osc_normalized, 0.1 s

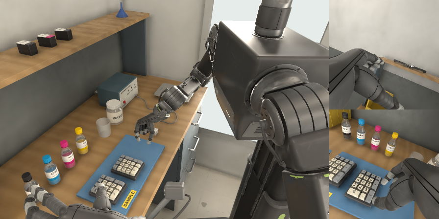R 345 -139 143, 12 39 -91, 88 -46 -8, 18, tips 13 18 105, 13 60 105, 6 37 62, -8 34 55, -18 33 50. L 446 283 423, 51 -82 -27, -82 -38 -42, 81, tips 13 10 103, 18 -89 104, 3 -89 105, -11 -90 102, -24 -88 86. Base. Camera 323 513 732, -7 -82 -57, -100 6 3

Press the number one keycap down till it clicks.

done
